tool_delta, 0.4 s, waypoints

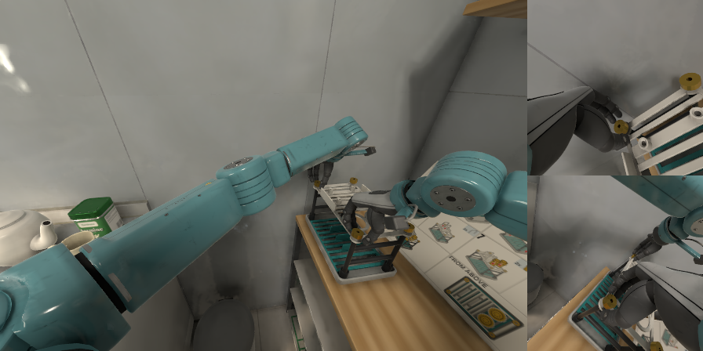R 225 319 297, 1 100 0, -23 0 97, 33, tips 15 23 124, 24 70 125, 6 71 126. L 190 318 525, 0 100 0, 28 0 -96, 32, tips 15 -23 125, 24 -70 125, 6 -70 125. Base. Head 34 29. Camera 507, 0 49 87, 100 0 0

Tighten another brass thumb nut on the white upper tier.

R500499502500500500487t500507500i500493500m500490499 L500500502500500500474t500491500i499508500m501509500 B500500500 E499501
